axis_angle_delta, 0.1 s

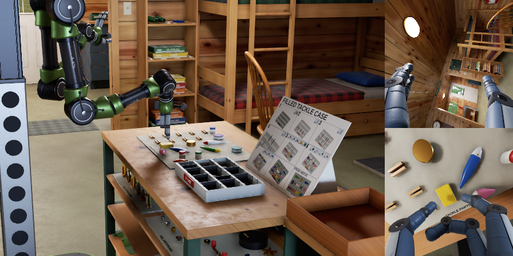R 478 -139 69, -1 -3 -100, -40 -92 3, 20, tips 0 -32 145, 12 31 147, -12 -22 98. L 409 588 433, 64 71 29, 19 22 -96, 126, tips 0 75 145, 12 -74 147, -12 -74 147. Base. Camera -250 -2331 718, 35 90 -26, 93 -36 1

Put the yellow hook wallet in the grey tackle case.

right position: -0.1 0.7 -0.2; rotation: 0.07 -0.21 -0.98 3.2; gripper: 2.0; thumb: 0.0 0.0 0.1; index: 0.0 0.0 0.0; middle: 0.0 0.0 0.0
left position: 0.1 0.0 0.0; rotation: -0.13 0.93 -0.35 0.1; index: 0.0 0.0 0.0; middle: 0.0 0.0 0.0
base: 0.0 0.0 0.0
